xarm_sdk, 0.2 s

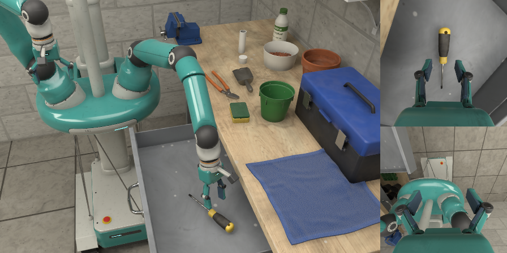R 309 -113 395, 0 0 -100, 0 -100 0, 96. L 675 334 86, 26 6 -96, 48 -88 8, 52. Camera 1413 86 1031, -75 17 -63, 23 97 -1
right.set_servo_cartesian([309.4, -113.4, 394.6, -180.0, 0.1, 0.0])
right.set_gripper_position(850)
left.set_servo_cartesian([675.3, 333.9, 85.7, 175.4, -14.9, 29.7])
left.set_gripper_position(459)

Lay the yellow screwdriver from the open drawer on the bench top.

left.set_servo_cartesian([678.9, 334.2, 78.4, 175.8, -15.2, 29.6])
